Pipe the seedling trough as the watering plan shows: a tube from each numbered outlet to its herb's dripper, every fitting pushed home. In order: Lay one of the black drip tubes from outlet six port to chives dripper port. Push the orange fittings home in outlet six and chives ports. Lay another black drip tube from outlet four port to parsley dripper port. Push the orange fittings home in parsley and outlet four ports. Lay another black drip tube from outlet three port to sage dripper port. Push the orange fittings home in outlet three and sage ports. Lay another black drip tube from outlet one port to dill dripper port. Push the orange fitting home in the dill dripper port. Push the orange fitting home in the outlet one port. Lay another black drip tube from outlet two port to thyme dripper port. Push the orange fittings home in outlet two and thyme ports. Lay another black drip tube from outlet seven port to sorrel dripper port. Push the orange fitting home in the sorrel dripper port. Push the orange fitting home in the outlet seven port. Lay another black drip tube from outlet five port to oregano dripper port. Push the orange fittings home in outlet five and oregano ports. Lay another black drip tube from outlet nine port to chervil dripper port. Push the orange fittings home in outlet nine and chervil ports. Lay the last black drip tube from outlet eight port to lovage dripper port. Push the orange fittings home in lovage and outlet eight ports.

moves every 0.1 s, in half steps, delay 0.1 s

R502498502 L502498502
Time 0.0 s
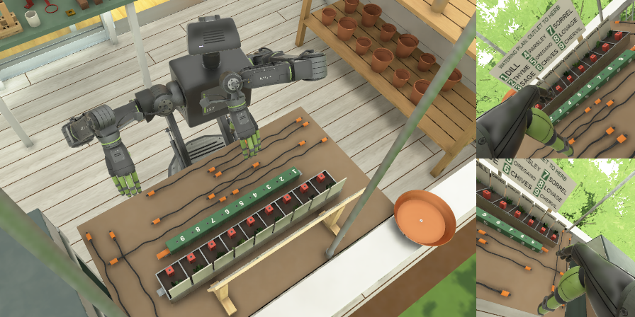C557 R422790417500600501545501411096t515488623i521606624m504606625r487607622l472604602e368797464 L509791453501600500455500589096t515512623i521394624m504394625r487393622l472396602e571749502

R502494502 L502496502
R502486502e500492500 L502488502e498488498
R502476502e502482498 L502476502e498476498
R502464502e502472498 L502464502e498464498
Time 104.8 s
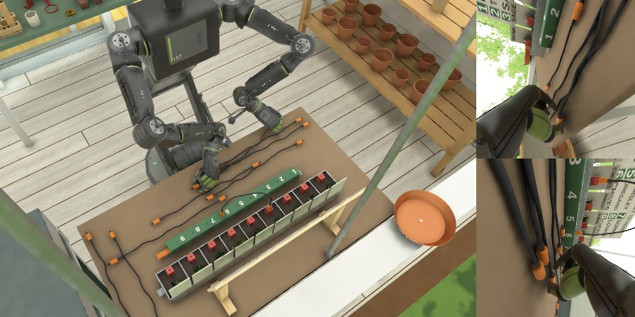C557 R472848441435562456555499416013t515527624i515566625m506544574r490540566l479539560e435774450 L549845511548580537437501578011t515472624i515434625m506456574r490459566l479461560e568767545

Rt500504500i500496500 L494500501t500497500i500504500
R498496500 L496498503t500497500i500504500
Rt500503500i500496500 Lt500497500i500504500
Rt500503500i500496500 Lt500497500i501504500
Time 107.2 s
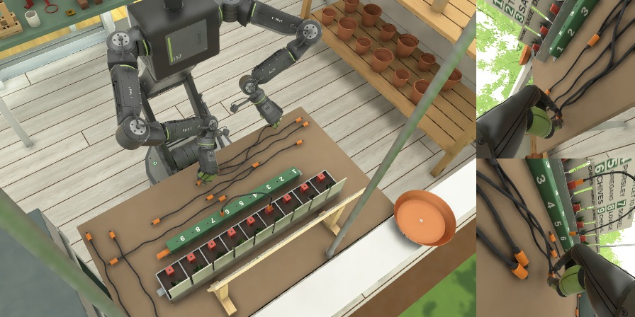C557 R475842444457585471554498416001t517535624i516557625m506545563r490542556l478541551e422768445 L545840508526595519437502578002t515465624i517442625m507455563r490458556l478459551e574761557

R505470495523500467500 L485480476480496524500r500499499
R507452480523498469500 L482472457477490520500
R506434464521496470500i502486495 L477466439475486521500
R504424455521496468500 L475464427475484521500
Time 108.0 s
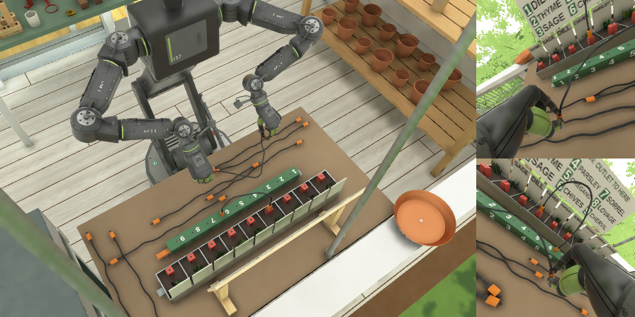C557 R480817432505600504557501418002t516535624i516557625m506545563r490543555l478542551e386753445 L534827482492598483424505565002t516465624i516442625m507455562r490457556l478458551e573759555

R506428442521496470500e459484511 L475470421475482519500t501485495i502515494
R505436438519496470500e471492509 L472476416475484519500t501488496i502512495
R509446435519498470500e487500504 L472484414477486516500t501487495i502514495
R512454431519498472500e502502500 L469492408479486516500t501488496i502512496
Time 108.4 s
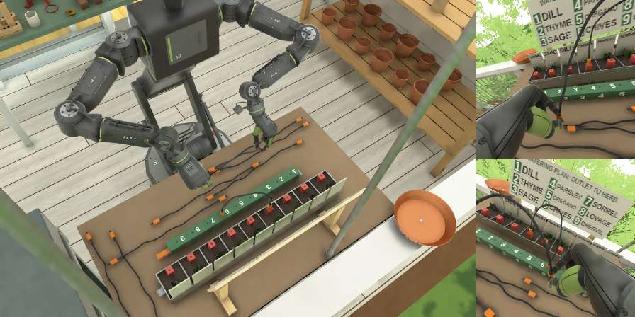C557 R482803419527594521559501419002t515534624i516557625m506545563r490543555l478542551e380751447 L528821463482592464416504554002t516465624i516442625m507455562r490457556l478458551e568763545

R514466430518498474500e515510495 L468500404479486516500t501486495i502513495
R516472432518498474500e529518491 L468504404478486514500t502484494i503516493
R524488443516496477500t501515495i503486494e541526489 L474508415482488511500t502481493i504519492
R541504456511498484500t500514496i502487495 L484512434485490509500t502478492i504522491
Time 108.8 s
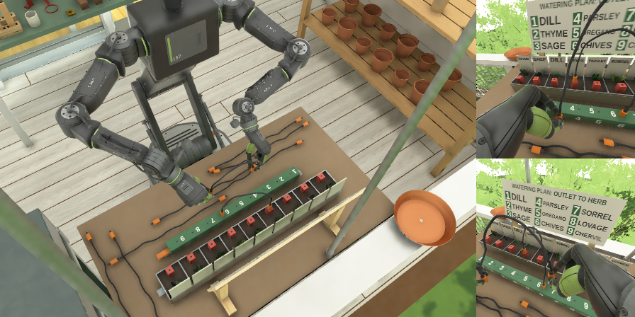C557 R486796403544583534560501420002t515534624i516557625m506545563r490543555l478542551e385754445 L520821440476582449410501544002t516465624i516442625m507455562r490457556l478458551e558770532

R552524474504500491500t501517495i503484494 L496514456491494506500t503475490i504524489
R560538493t501520493i503482493 L501512473t503473488i502527487
R562548503t502523491i504479491 L503510483t504476490i504524489
R562550503t502525490i504475489 L504512487t502485495i503516494
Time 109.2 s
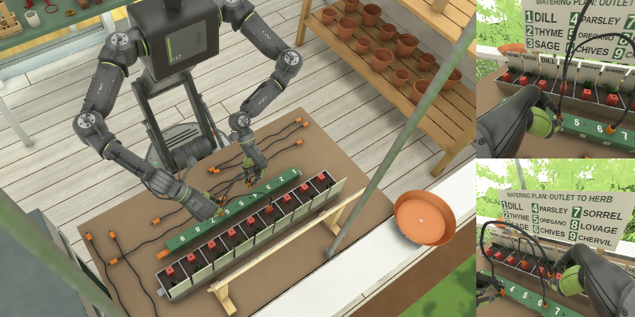C557 R498802398549579538561500421001t515535624i517557625m506545563r490543555l478542551e398760443 L519824430474579444409500541001t515464624i516442625m507455562r490457556l478458551e554773529

R559550501t502521491i503478490 L504512487t502489497i502512496
R560550503t503524490i505476489 L504514487
R560548503t504527488i505473487 L504514487
R560548503t503528488i504472486 L506512487t501488496
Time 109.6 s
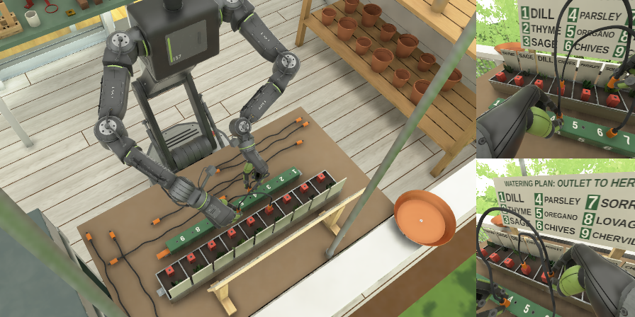C557 R510812398549579538561500421001t515535624i517557626m506545563r490543555l478542551e409766443 L519826427475579444409500541002t516465624i517442625m507455562r490457556l478458551e552775527

R545536504 L504508489
R521514504
R503500504t504525489i505475488
Rt502517494i503483493
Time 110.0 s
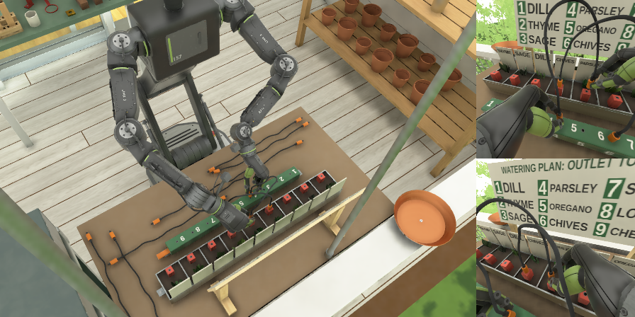C557 R519821398549579538561500421000t515536624i516557625m506545563r490543555l478542551e421770445 L520829424474579444409500541002t516465624i517442625m507455562r490457556l478458551e550776526

Rt502513496i502487495
hold
hold
R503496506 L503498504
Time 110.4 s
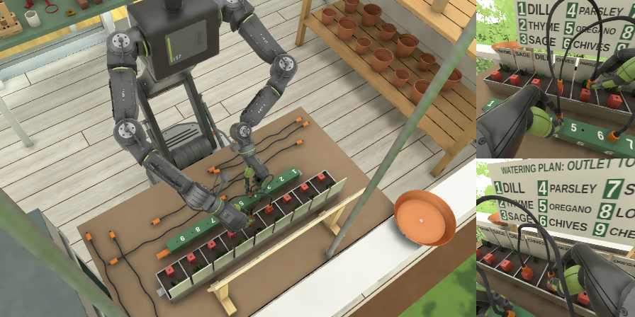C557 R519820398549579537561500421002t515535624i516557625m506545563r490543555l478542551e421770445 L520829425475579444409500541002t516465624i517442625m507455562r490457556l478458551e550776526

L503498504
R501496506
hold
hold
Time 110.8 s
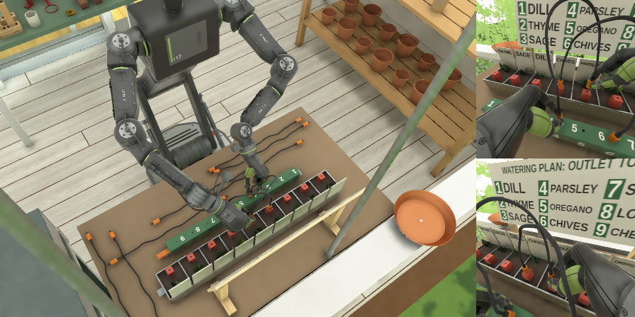C557 R519820398549579537561500421002t515535624i516557625m506545563r490543555l478542551e421770445 L520829425475579444409500541002t516465624i517442625m507455562r490457556l478458551e550776526

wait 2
R498500502 L501500504504500497500
R498504502498500500500 L501504504505500495500
R498506502496500503500 L498506502507500493500
R498504502 L498506502507500495500
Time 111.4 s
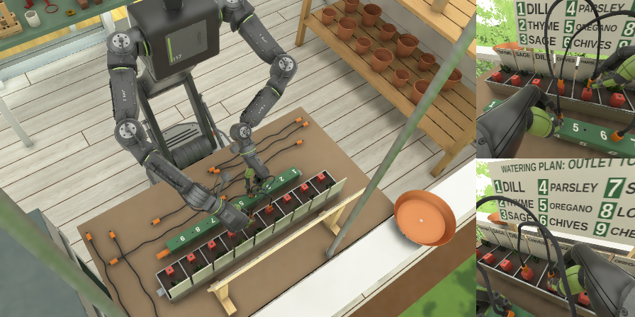C557 R519822398548580537561500421002t515535624i516557625m506545563r490543555l478542551e421771445 L521830425477582447409502541002t516465624i517442625m507455562r490457556l478458551e549776525

L498502502504500497500
hold
R501498504
hold
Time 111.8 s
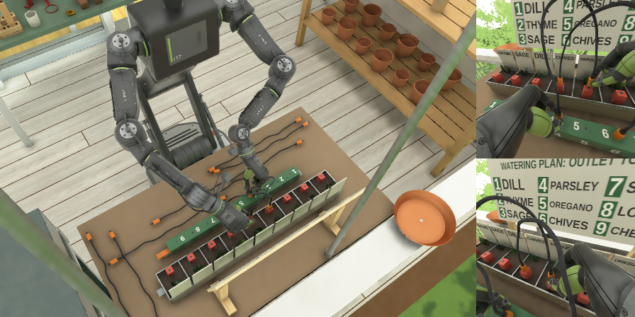C557 R519822397548580536561499421002t515535624i516557625m506545563r490543555l478542551e422771446 L520831425478583448409502541002t516465624i517442625m507455562r490457556l478458551e548776524

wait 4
R499498504 L501500504t502487495
R499502504 L501504504498500498500
R501504504 L501506504
R501504504 L500504502
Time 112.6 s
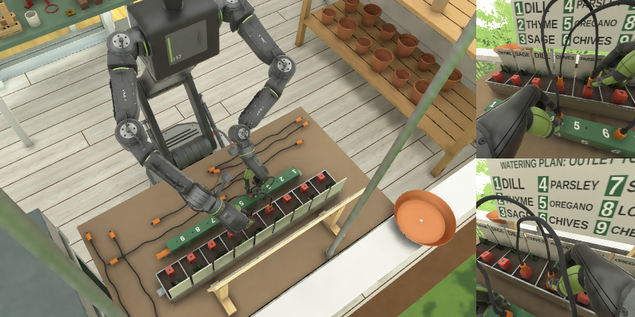C557 R519823398548580536561499421001t515535624i516557625m506545563r490543555l478542551e422771446 L520832425479582447409503541002t516465624i517442625m507455562r490457556l478458551e548776525

Rt501510496i502490496 L498502502e497496494
Rt499500501i499502502m500499512r500497511l501497509
Lt501485495i502517493
Ri500500501 Lt501481493i503520491
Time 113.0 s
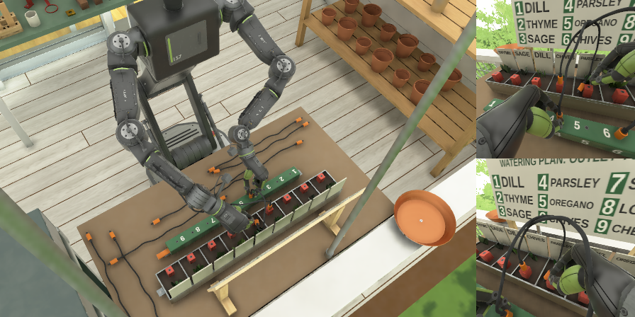C557 R519824398548580536561499421000t516540623i517552624m506544565r490542557l478541552e422772446 L520832425479582447409503541001t517465624i517442625m507455562r490457556l478458551e548776524

Rt500503501i500497500 Lt502478492i504523490
Rt500502499 L500498502t502475489i505525488
Rt502515495i503485494m500500498r500500498l500500498 Lt503472487i505527486
Rt503526489i505474488m500500497l501500498 Lt502473488i505527487
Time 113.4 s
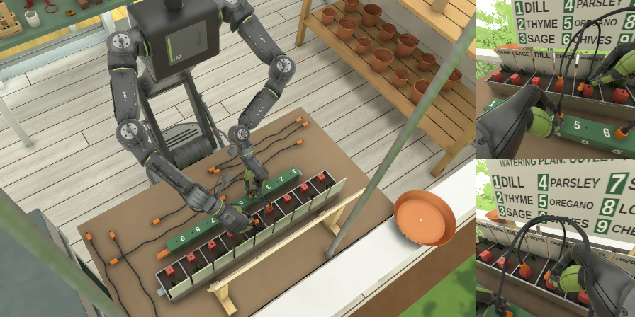C557 R519824398548580536561499421000t515540625i516553626m506544574r490540566l479539560e422772446 L521832425479582447409503541001t517464624i516442625m507455562r490457556l478458551e548776524

R491484504t502521491i503480490r500500498 L499486504t501481493i504519492m500500499l500499499
R476462502t501504497i500496497m500499500 L499468504t500489496i502512495r500499499
R453442500t501487500i498513500m500500502r500500501l500500501 L500442512
R434430504t501483501i498517501r500500502 L497420527e528460511
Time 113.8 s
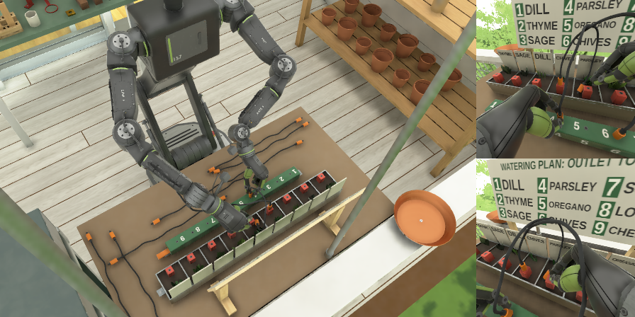C557 R516819397548580536561499421000t514541623i518551625m506543572r490540564l479539558e414768444 L520828425479582447409503541001t515465624i518442625m507455562r490457555l478458550e550773525

R424428508i498515501l500500502 L495408538t502486496i501514495m500500501r499500501l500501501e533450514
R421430510m500500501l500500501 L495404542t503483494i503517493e532450517
R415436514502502500500t500498500 L497402539t503480493i503520492e528452517
R411448516502506500500 L498400533t503478491i504523490e521448513
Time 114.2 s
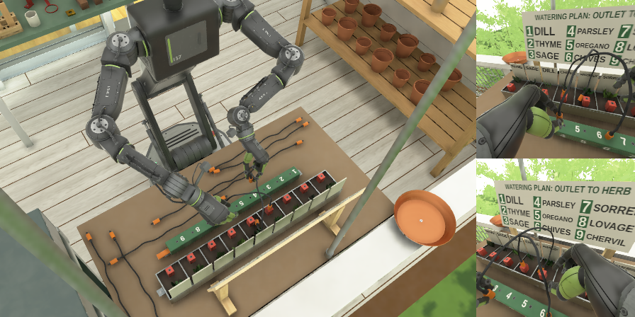C557 R499804398548580535560499420015t515526624i516567626m506544574r490540566l479539560e394760443 L519809433479582447409503541001t516464624i516442625m507455562r489457556l478458551e557762529

R406464519500508500500i499500500 L498398523504502497500t503475489i505525488e511442504
R400474522502512500500 L498396513507506495500t504472487i506528486e504436497
R402484530502514500500 L499394506509508494500
R406492544502516500500 L499394506509508494500t503481492i504520491
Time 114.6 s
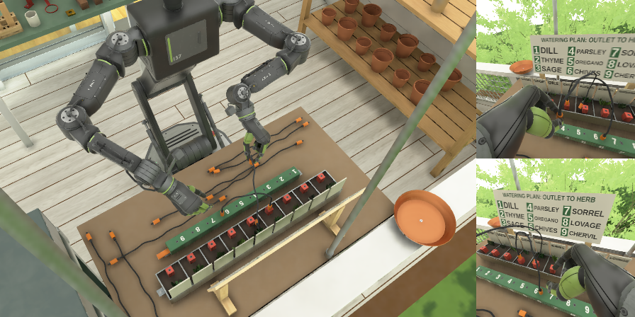C557 R478797402551580532553499415015t515526624i515567626m506544574r490540566l479539560e372756450 L519787437480585451410504544000t516464624i516442625m507455562r489457556l478458551e559749529

R426500562502516500500 L501394504509506492500t501489497i502512496r500500499
R452516584502514500500 L501396504509506492500i500513495e487436496
R477524598502514500500 L500396510509506492500t503489497i495514495e483434497
R492528603502514500500 L499396516511508492500t505488496i500513495e484438501
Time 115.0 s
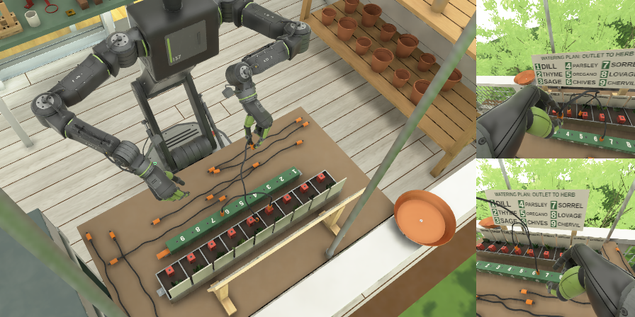C557 R463799417555579525542499409015t515526624i515567626m506544574r490540566l479539560e356754461 L518764439483589458413506549001t514465624i517442625m507455562r489457555l478458551e556735529

R505532603502512500500 L497402527514512489500e482440503
R512532601500510500500 L495402538516514487500e481436508
R526532597500508500500 L492406546518514485500t501487496i502512496e479438510
R541532588 L493408550519516484500e478440512
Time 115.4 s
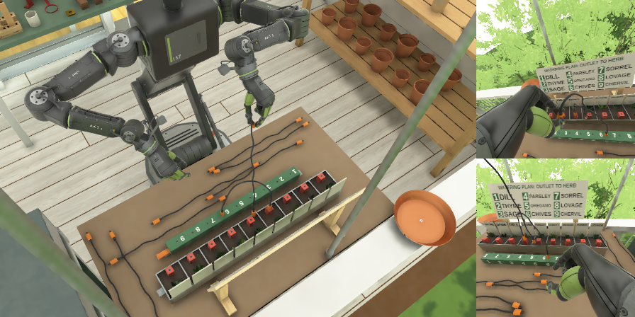C557 R465806438558579520534500406015t515526624i515567626m506544574r490540566l479539560e354757463 L518743446488594469418508557001t518465624i516442625m507455562r489457555l478458551e552721531

R538524562 L494414554521516484500t499488496e478444514
R519510527 L495422562521516484500e478436526
L494438568519516484500e484428544
L495458572518514485500e489436553
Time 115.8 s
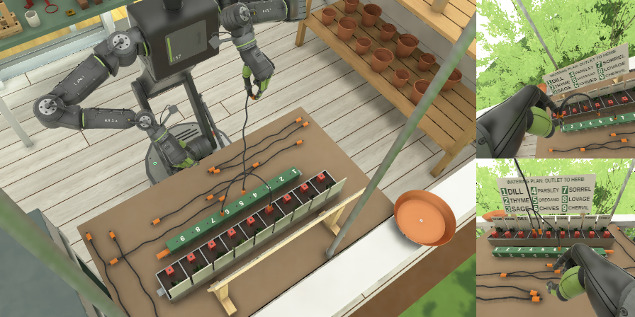C557 R471810449558579520533500406015t515526624i515567626m506544574r490540566l479539560e359760459 L517726458497599486427508568001t517464624i516442625m507455562r489457555l478458551e548707537

R499496504 L497474574518514487500e494446554
L501484573518514487500i502513495e496454558
L503490573516512487500t501485495i503516494e497458560
L501494573516512489500t500488496i502514495e496464558
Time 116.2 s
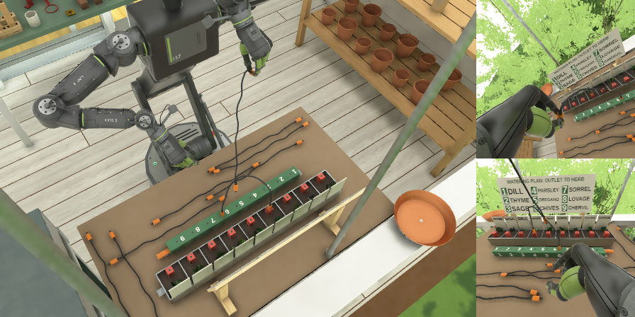C557 R470810449558579520533500406015t515526624i515567626m506544574r490540566l479539560e358760459 L517721474508600498435506576001t517464624i516442625m507455562r489457555l478458551e548696550

L499492573516512489500t500485495i502516494e496470554
R500498502 L500492575516512487500t501482493i503519492e495474552
L500494557512510490500t501479491i504522490e497484537
L501496526t502477490i504524488
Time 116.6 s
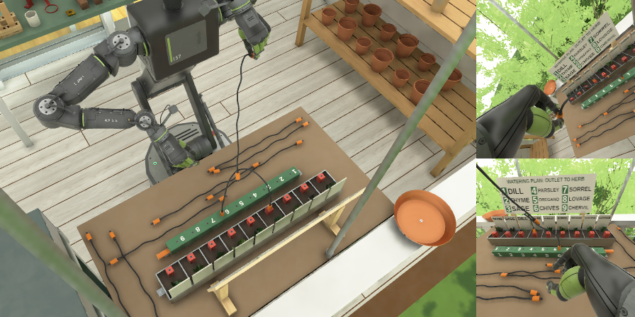C557 R470810449558579520533500406015t515526624i515567626m506544574r490540566l479539560e358760459 L517720489517598508442503581001t516464624i516442625m507455562r489457555l478458551e547691560

Lt502480492i501522490
Lt502488496i499514494
Lt503489496i500512495
hold
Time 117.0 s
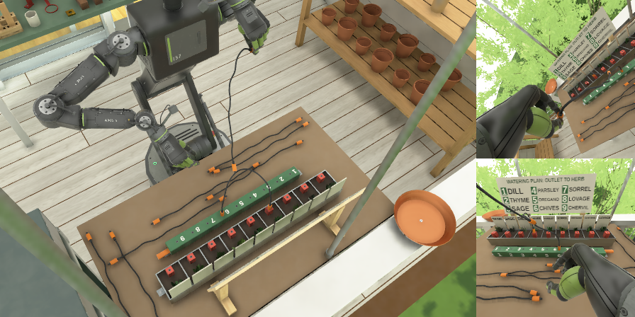C557 R470810448558579520533500406015t515526624i515567626m506544574r490540566l479539560e358760459 L517720491519598510444502583001t515464624i517442625m507455562r489457555l478458551e547691562

hold
L499496506
L499498506
hold
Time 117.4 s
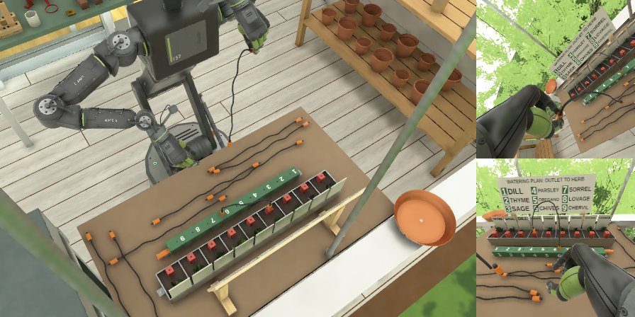C557 R470810449558579520533500406015t515526624i515567626m506544574r490540566l479539560e358760459 L517720492519598510444502583001t516465624i517442625m507455562r489457555l478458551e547691562

hold
hold
hold
hold
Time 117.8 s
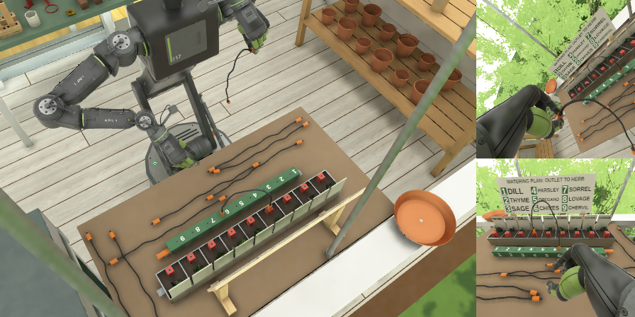C557 R470810449558579520533500406015t515526624i515567626m506544574r490540566l479539560e358760459 L517720492519598510444502583001t516465624i517442625m507455562r489457555l478458551e547691562

hold
hold
hold
hold
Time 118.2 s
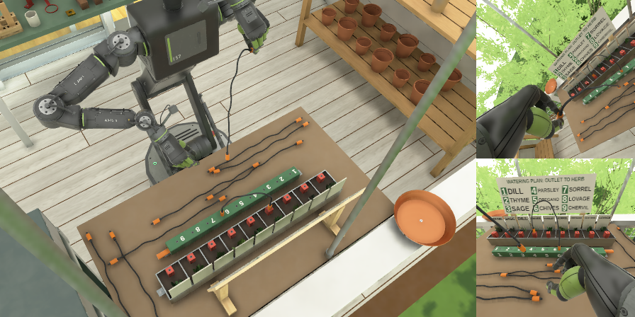C557 R470810449558579520533500406015t515526624i515567626m506544574r490540566l479539560e358760459 L517720492518598510444502583001t516465624i517442625m507455562r489457555l478458551e547691562

hold
hold
hold
hold
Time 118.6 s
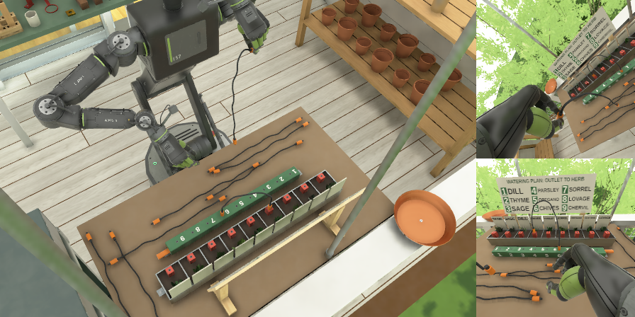C557 R470810449558579520533500406015t515526624i515567626m506544574r490540566l479539560e358760459 L517720492518598510444502583001t516465624i517442625m507455562r489457555l478458551e547691562

hold
hold
hold
hold
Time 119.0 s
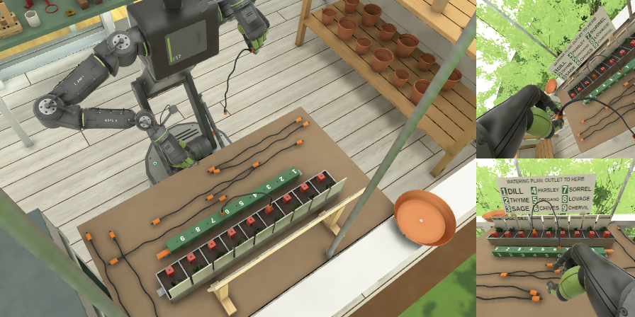C557 R470810449558579520533500406015t515526624i515567626m506544574r490540566l479539560e358760459 L517720492519598510444502583001t516465624i517442625m507455562r489457555l478458551e547691562

hold
hold
hold
hold
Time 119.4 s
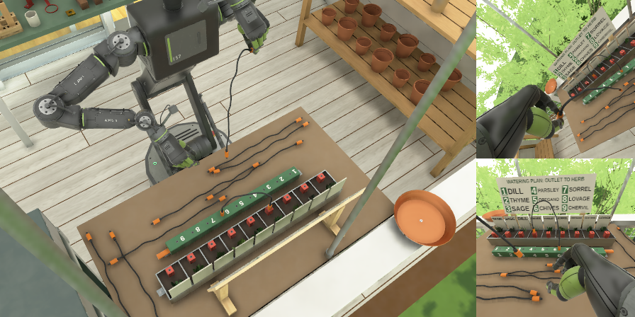C557 R470810449558579520533500406015t515526624i515567626m506544574r490540566l479539560e358760459 L517720492519598510444502583001t516465624i517442625m507455562r489457555l478458551e547691562

hold
hold
hold
hold
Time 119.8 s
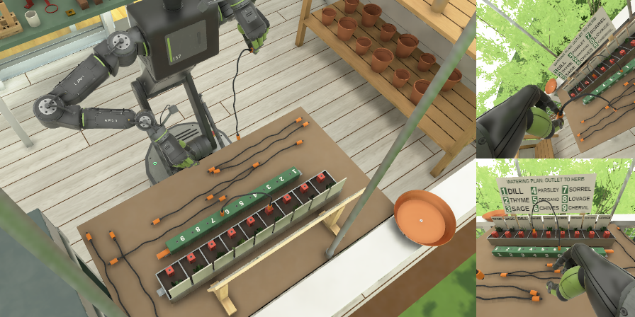C557 R470810449558579520533500406015t515526624i515567626m506544574r490540566l479539560e358760459 L517720492519598510444502583001t516465624i517442625m507455562r489457555l478458551e547691562

hold
hold
hold
hold
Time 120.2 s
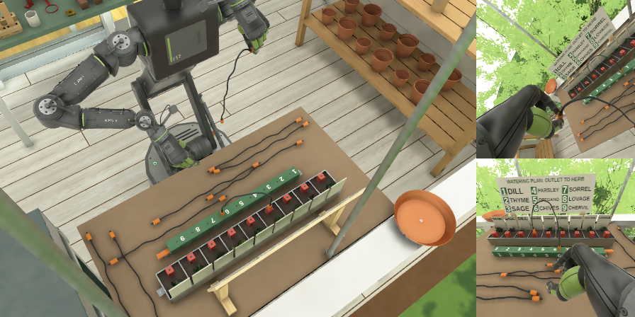C557 R470810449558579520533500406015t515526624i515567626m506544574r490540566l479539560e358760459 L517720492519598510444502583001t516465624i517442625m507455562r489457555l478458551e547691562

hold
hold
hold
hold
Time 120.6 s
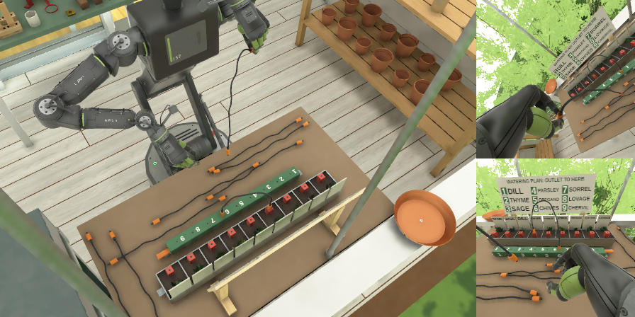C557 R470810449558579520533500406015t515526624i515567626m506544574r490540566l479539560e358760459 L517720492519598510444502583001t516465624i517442625m507455562r489457555l478458551e547691562

hold
hold
hold
hold
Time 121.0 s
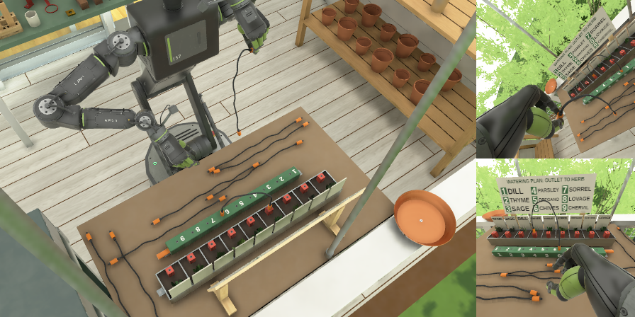C557 R470810449558579520533500406015t515526624i515567626m506544574r490540566l479539560e358760459 L517720492518598510444502583001t516465624i517442625m507455562r489457555l478458551e547691562

hold
hold
hold
hold
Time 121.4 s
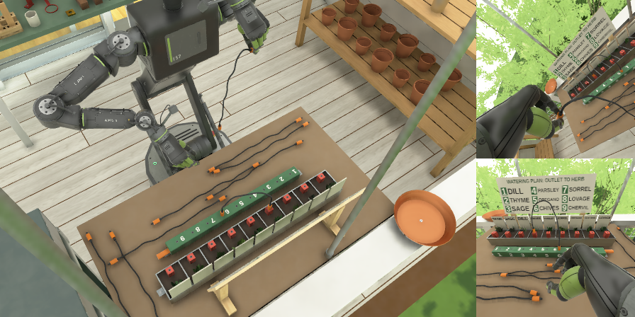C557 R470810449558579520533500406015t515526624i515567626m506544574r490540566l479539560e358760459 L517720492519598510444502583001t516465624i517442625m507455562r489457555l478458551e547691562

hold
hold
hold
hold
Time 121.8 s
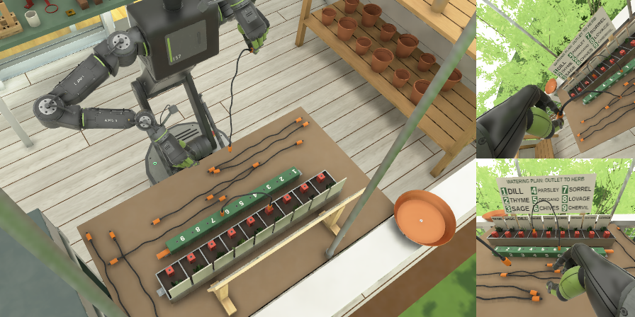C557 R470810449558579520533500406015t515526624i515567626m506544574r490540566l479539560e358760459 L517720492519598510444502583001t516465624i517442625m507455562r489457555l478458551e547691562

Lt503487496i501512496
hold
hold
hold
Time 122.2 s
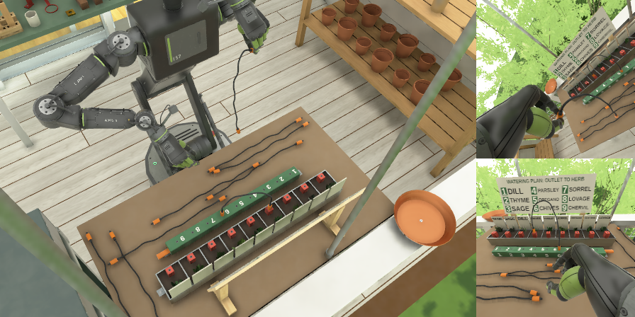C557 R470810449558579520533500406015t515526624i515567626m506544574r490540566l479539560e358760459 L517720492518598510444502583001t517464624i516442625m507455562r489457555l478458551e547691562

hold
hold
Lt501489496
hold
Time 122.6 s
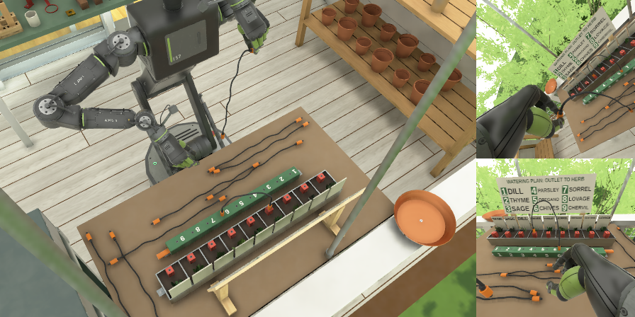C557 R470810449558579520533500406015t515526624i515567626m506544574r490540566l479539560e358760459 L517720492519598510444502583001t517464624i516442625m507455562r489457555l478458551e547691562

hold
hold
hold
hold
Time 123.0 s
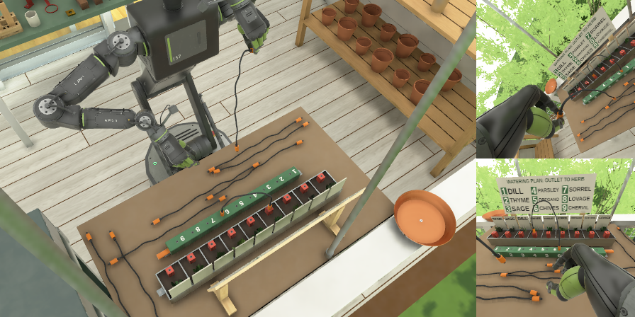C557 R470810449558579520533500406015t515526624i515567626m506544574r490540566l479539560e358760459 L517720492518598510444502583001t517465624i516442625m507455562r489457555l478458551e547691562

Lt500488496
hold
hold
hold
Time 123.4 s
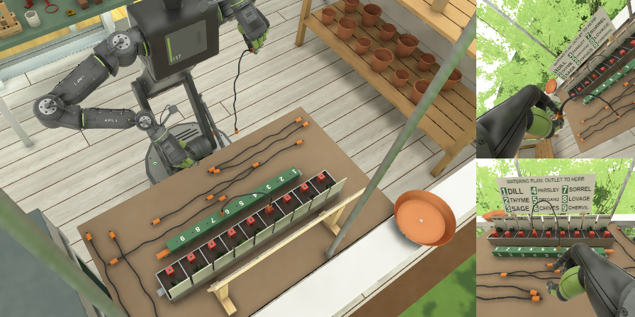C557 R470810449558579520533500406015t515526624i515567626m506544574r490540566l479539560e358760459 L517720492518598510444502583001t517464624i516442625m507455562r489457555l478458551e547691562

hold
hold
hold
hold
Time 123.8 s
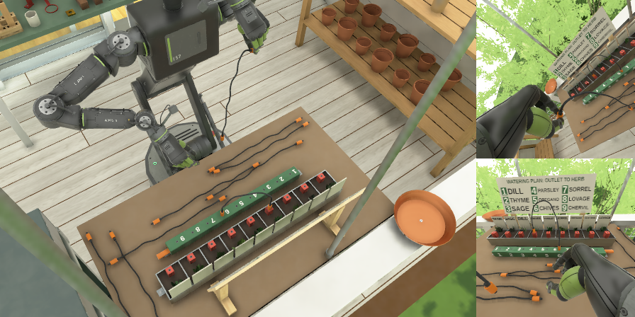C557 R470810449558579520533500406015t515526624i515567626m506544574r490540566l479539560e358760459 L517720492518598510444502583001t517464624i516442625m507455562r489457555l478458551e547691562

hold
hold
Lt499489496i502513495
hold
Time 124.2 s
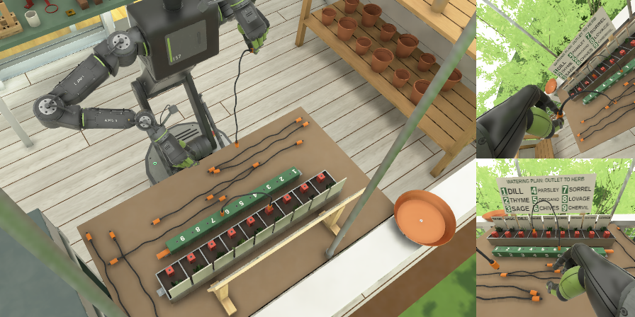C557 R470810449558579520533500406015t515526624i515567626m506544574r490540566l479539560e358760459 L517720492518598510444502583001t517464624i516442625m507455562r489457555l478458551e547691562

hold
hold
hold
hold
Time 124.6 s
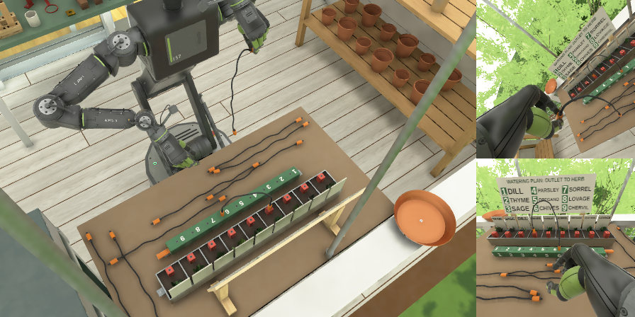C557 R470810449558579520533500406015t515526624i515567626m506544574r490540566l479539560e358760459 L517720492518598510444502583001t515465624i516442625m507455562r489457555l478458551e547691562

Lt502488496
hold
hold
hold
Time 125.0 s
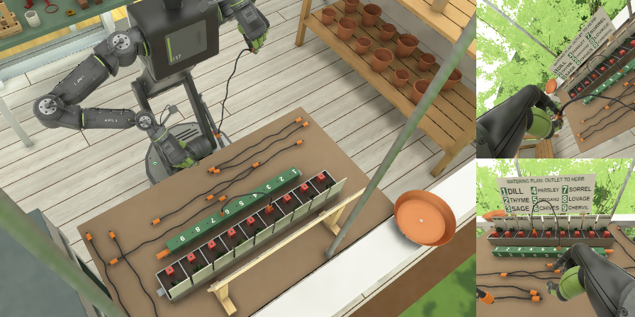C557 R470810449558579520533500406015t515526624i515567626m506544574r490540566l479539560e358760459 L517720492519598510444502583001t515465624i516442625m507455562r489457555l478458551e547691562

hold
hold
hold
hold
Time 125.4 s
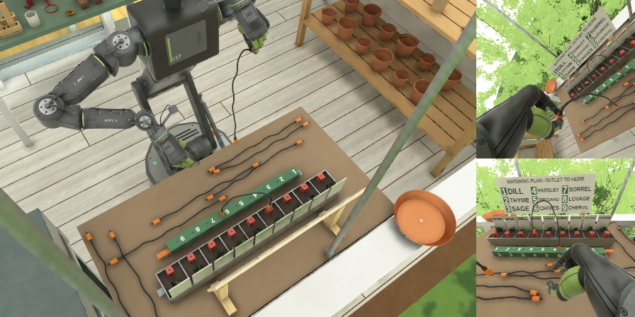C557 R470810449558579520533500406015t515526624i515567626m506544574r490540566l479539560e358760459 L517720492518598510444502583001t515465624i516442625m507455562r489457555l478458551e547691562

hold
hold
hold
hold
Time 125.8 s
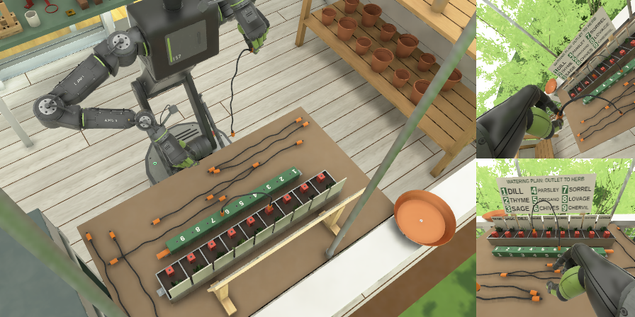C557 R470810449558579520533500406015t515526624i515567626m506544574r490540566l479539560e358760459 L517720492518598510444502583001t515465624i516442625m507455562r489457555l478458551e547691562

hold
hold
hold
hold
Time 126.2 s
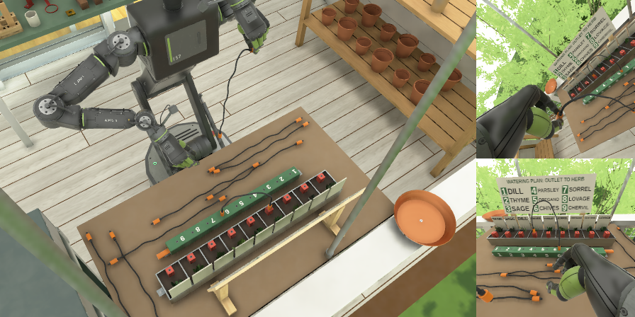C557 R470810449558579520533500406015t515526624i515567626m506544574r490540566l479539560e358760459 L517720492519598510444502583001t515465624i516442625m507455562r489457555l478458551e547691562

hold
hold
hold
hold
